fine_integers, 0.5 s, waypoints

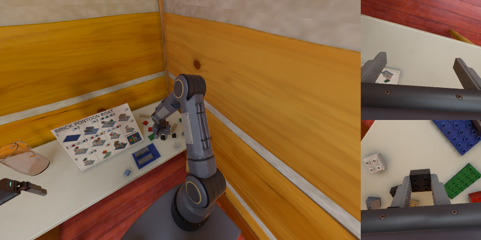R 471 -299 821, 4 -5 -100, 76 65 0, 30. L 441 299 1031, 0 0 -100, 0 100 0, 110. Base. Camera 31 -54 1524, 50 -46 -73, -68 -74 0
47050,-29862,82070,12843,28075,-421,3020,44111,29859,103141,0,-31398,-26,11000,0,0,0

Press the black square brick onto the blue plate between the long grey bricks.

48136,-11504,81733,4403,29899,-258,127,44116,29905,103121,0,-31406,-4,11000,0,15,-1
